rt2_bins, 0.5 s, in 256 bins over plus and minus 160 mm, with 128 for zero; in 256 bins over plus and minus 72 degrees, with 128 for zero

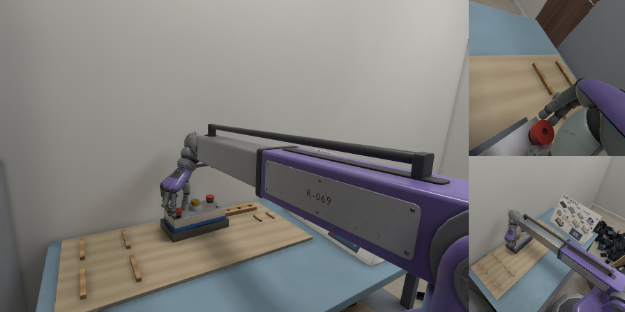R 736 261 106, 1 0 -100, -70 72 -1, 36, tips 15 22 122, 24 73 123, 6 73 123, -9 31 78, -18 32 70. Base. Camera -63 308 473, 94 -27 -23, -27 -96 4

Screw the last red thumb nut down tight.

0 128 128 128 128 128 132 160 128 130 128 128 126 128 128 127 128 128 128 128 128 128 128 128 128 128
